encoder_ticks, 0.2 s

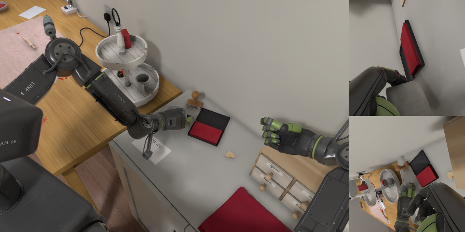R joints 58 55 -25 69 123 -92 78, 520 -297 1133, -17 98 14, 56 21 -80, 10, tips 18 29 106, 18 65 108, 6 43 75, -10 40 66, -21 39 59. L joints 103 5 -131 100 24 -60 58, 568 0 891, 67 43 -61, -53 85 1, 76, tips 16 -3 125, 24 -94 126, 7 -95 125, -10 -41 57, -21 -40 52. Torso joints 394. Camera 29 -353 1667, 54 36 -76, 55 -83 0
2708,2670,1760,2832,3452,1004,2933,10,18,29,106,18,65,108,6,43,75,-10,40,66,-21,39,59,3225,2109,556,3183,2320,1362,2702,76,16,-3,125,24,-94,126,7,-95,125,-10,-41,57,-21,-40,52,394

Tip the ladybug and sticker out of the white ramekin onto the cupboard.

2707,2670,1760,2832,3452,1004,2932,10,18,29,106,18,65,107,6,43,75,-10,40,66,-21,39,59,3211,2134,635,3175,2408,1362,2652,61,15,-26,124,23,-83,126,7,-83,125,-10,-41,57,-21,-41,51,394
